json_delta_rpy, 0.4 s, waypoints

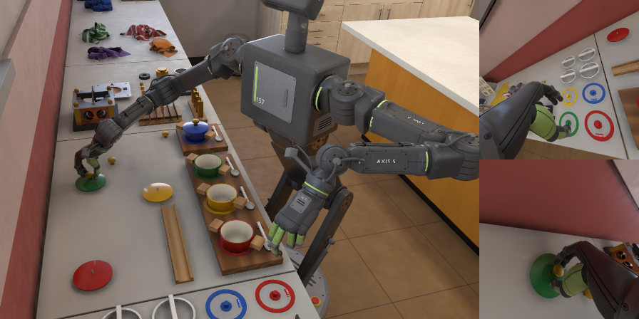R 511 -442 41, -2 -1 -100, 41 -91 0, 30, tips 15 26 124, 24 70 125, 6 70 124, -10 43 56, -22 41 51. L 386 336 230, 0 0 -100, -100 0 0, 52, tips 15 -13 124, 24 -81 126, 6 -80 125, -10 -40 66, -22 -39 60. Base. Camera 969 759 936, -58 -59 -56, -73 68 4

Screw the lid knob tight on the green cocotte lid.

{"right": {"position": {"x": -1.2, "y": -0.9, "z": 1.0}, "rotation": {"roll": 0.8, "pitch": -0.5, "yaw": 44.6}, "grip": 0.34, "thumb": {"thumb_x": 0.0, "thumb_y": -2.5, "thumb_z": 0.0}, "index": {"index_x": 0.0, "index_y": 0.0, "index_z": 1.0}, "middle": {"middle_x": 0.0, "middle_y": 0.5, "middle_z": 1.0}, "ring": {"ring_x": 0.1, "ring_y": -4.0, "ring_z": 7.0}, "little": {"little_x": 0.5, "little_y": -1.6, "little_z": 4.6}}, "left": {"position": {"x": -0.4, "y": -0.6, "z": 0.4}, "rotation": {"roll": 0.1, "pitch": 0.0, "yaw": 0.0}, "thumb": {"thumb_x": 0.1, "thumb_y": -0.1, "thumb_z": 0.0}, "middle": {"middle_x": 0.0, "middle_y": -0.1, "middle_z": 0.0}, "ring": {"ring_x": 0.0, "ring_y": 0.1, "ring_z": 0.0}, "little": {"little_x": 0.2, "little_y": 0.0, "little_z": 0.0}}, "base": {"forward": -0.2, "left": -0.1, "turn_left": 0.0}}
